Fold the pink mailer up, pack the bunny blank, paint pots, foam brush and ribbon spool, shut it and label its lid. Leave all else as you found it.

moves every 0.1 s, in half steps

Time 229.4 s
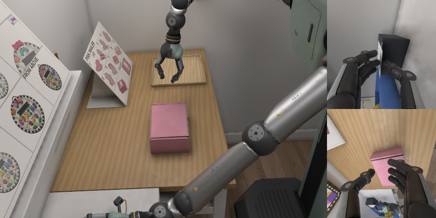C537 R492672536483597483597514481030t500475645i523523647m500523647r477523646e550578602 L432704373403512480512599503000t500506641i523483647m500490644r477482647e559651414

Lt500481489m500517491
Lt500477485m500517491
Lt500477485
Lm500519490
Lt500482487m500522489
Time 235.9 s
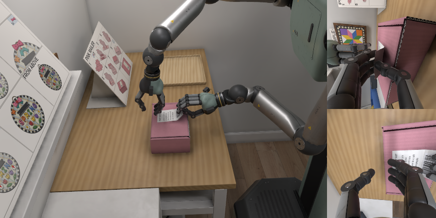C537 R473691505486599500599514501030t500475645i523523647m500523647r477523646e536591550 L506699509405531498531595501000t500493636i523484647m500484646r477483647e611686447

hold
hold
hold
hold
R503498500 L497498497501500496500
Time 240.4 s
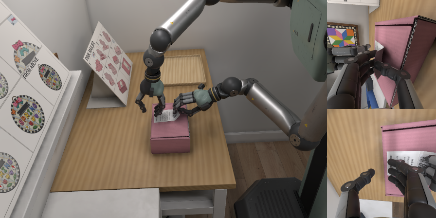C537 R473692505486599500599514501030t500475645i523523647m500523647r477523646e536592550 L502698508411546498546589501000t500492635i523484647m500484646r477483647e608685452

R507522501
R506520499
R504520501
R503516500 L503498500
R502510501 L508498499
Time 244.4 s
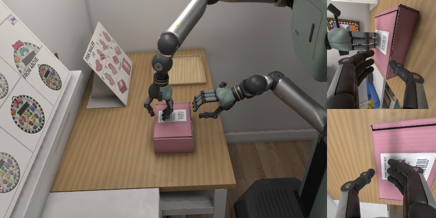C537 R481697505487599500599513502028t500475645i523523646m500520647r477521647e535593555 L523691500411545498545589501035t500527645i523475646m500475647r477474647e636686454

hold
hold
R509510502500502503500m500502500r500501500 L509494479
R518510500m500502500 L517486457
R527510499i500501501m500503501r500503501 L521484450
R531508497m500505502r500506502 L522484451
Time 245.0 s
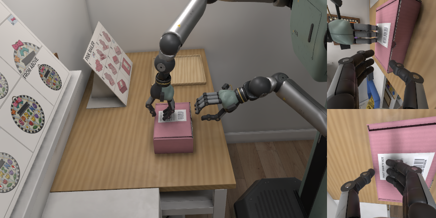C537 R484698505486599500599514500026t500475645i523518645m500519645r477517645e535592557 L526689492411546498545589501035t500527645i523475646m500475647r477474647e639686448

R534506497i500506502m500506502r500507502 L522484451
R534506497500502500500i500507502m500507502r500509502 L518484453e501500452
R531506497i500507502m500508502r500509502 L513490469e492500462
R527508499i500508502r500510502 L505496488
R520508501501500498500i500508502m500508502
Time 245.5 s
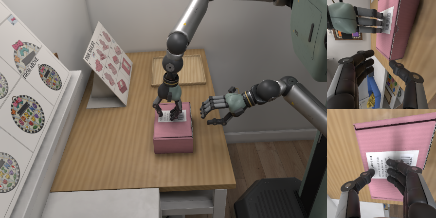C537 R490697504486599500599514500028t500475645i523520646m500521646r477520646e535591560 L529686483411545498545589501035t500527645i523475646m500475647r477474647e641686439

R512508502i500508503m500508503r500509503 L502500501
Ri500508503r500509503
Ri500508502m500508503r500509502
R510510500m500507502
R526510500
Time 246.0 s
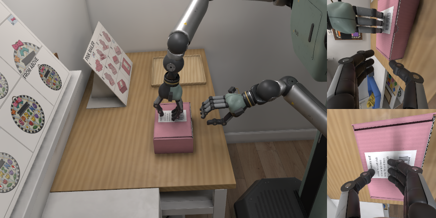C537 R491697504486599500599514499030t500475645i523523647m500523647r477523647e535591560 L529686483411545498545589501035t500527645i523475646m500475647r477474647e641686439

R541510500r500508502
R547510500
R544510500
R530510501m500507502
Rr500507502
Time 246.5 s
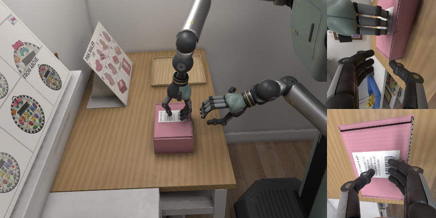C537 R499697504486599500599514499030t500475645i523524647m500523647r477524647e536590563 L530686483411545498545589501035t500527645i523475646m500475647r477474647e641686439

Rr500506502
hold
hold
R509486502i500505501m500507501
R507460504e505470504
R503442513i500499500m500500499r500499500
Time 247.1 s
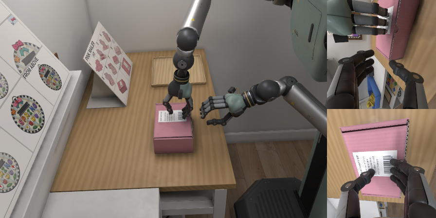C537 R500693504486599500599514500036t500475645i523528648m500529648r477529648e536587564 L529687483411545498545589501035t500527645i523475646m500475647r477474647e641686439

R508438525i500496499m500495499r500495498
R513440544i500495499m500494499
R516444562r500496499
R517444574
R517444576
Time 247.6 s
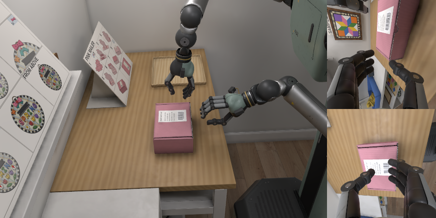C537 R503677518486599500599514500031t500475645i523524647m500524647r477524647e541576579 L529686483411545498545589501035t500527645i523475646m500475647r477474647e641686439

R517444574
R518448569e536466560
R513468541
R505488512
R501498498
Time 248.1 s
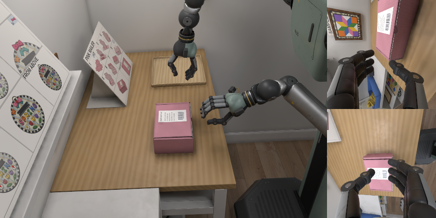C537 R506667532486599500599514500031t500475645i523524647m500523647r477523647e548570593 L530686483411545498545589501035t500527645i523475646m500475647r477474647e641686439

hold
hold
hold
R473520467
R443542435
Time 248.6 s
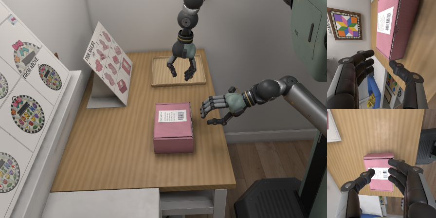C537 R504668529486599500599514500031t500475645i523524647m500523647r477523647e546571589 L530686483411545498545589501035t500527645i523475646m500475647r477474647e641686439

R430552422
R430552422
R436550427
R442548432
R452550448
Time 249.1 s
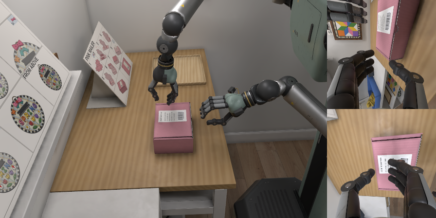C537 R485683509487599501599513500031t500475645i523524647m500523647r477523647e537583562 L529686483411545498545589501035t500527645i523475646m500475647r477474647e641686439

R467552465
R481550485
R493546496
R496538502
R497528503
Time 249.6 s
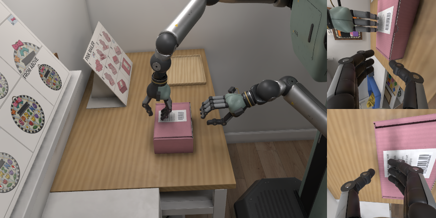C537 R480696504487599501599513500031t500475645i523524647m500523647r477523647e535594553 L529686483411545498545589501035t500527645i523475646m500475647r477474647e641686439

R492514501
R484508500
R479508501
R480508502
R489508501
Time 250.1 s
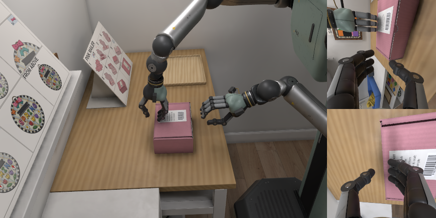C537 R476697504487599500599513500030t500475645i523523647m500523646r477523646e536596550 L530686483411545498545589501035t500527645i523475646m500475647r477474647e641686439

hold
hold
Rr500501500
hold
hold
R500478503r500501501
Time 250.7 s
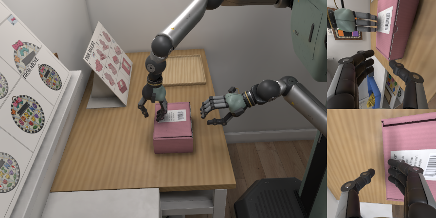C537 R475697504487599500599513500030t500475645i523523646m500523646r477523646e536596549 L530686483411545498545589501035t500527645i523475646m500475647r477474647e641686439

R503450505e503458513
R516434516e503446534
R533434532r500499500e504450555
R551438555e509448583
R564444571e517450599
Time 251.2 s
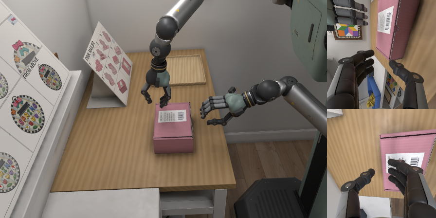C537 R479684509486599500599514500030t500475645i523523647m500523647r477524647e537583563 L529686483411545498545589501035t500527645i523475646m500475647r477474647e641686439

R567446579e525450601
R569446580e532456599
R570448578
R566450570
R542468543
